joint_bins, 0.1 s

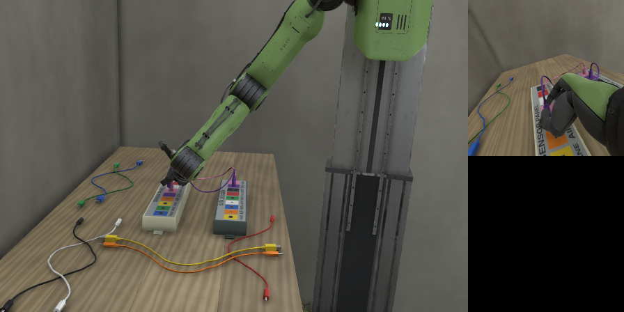R joints -2 35 55 -105 -163, 144 -581 81, -26 -69 -68, -95 30 6, 2, tips 18 34 107, 18 57 109, 6 45 63, -10 43 56. Torso joints 935. Base. Camera 1391 -85 543, -94 -22 -27, -24 97 4

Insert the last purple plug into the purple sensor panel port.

128 128 128 128 128 0 128 128 128 128 128 128 128 128 128 128 128 128 128 128 128 128
